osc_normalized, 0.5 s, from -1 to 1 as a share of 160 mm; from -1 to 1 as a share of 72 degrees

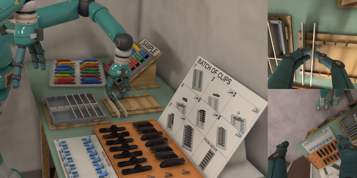R 382 -255 1112, 0 0 -100, 0 100 0, 126, tips 0 -75 146, 12 74 147, -12 74 147. L 512 262 838, -9 -6 -99, 84 53 -10, 8, tips 0 13 145, 12 -12 147, -12 -12 146. Base. Camera 881 -1247 1545, -18 90 -40, 98 21 5

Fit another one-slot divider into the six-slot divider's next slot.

[0.000, 0.000, 0.000, 0.000, 0.000, 0.000, -1.00, 0.000, 0.000, 0.000, 0.000, 0.000, 0.000, 0.000, 0.000, 0.000, 0.000, 0.003, -0.039, 0.003, -0.002, 0.000, 0.95, 0.000, -0.027, -0.001, 0.000, 0.023, 0.000, 0.000, 0.026, 0.000, 0.000, 0.000, 0.000]
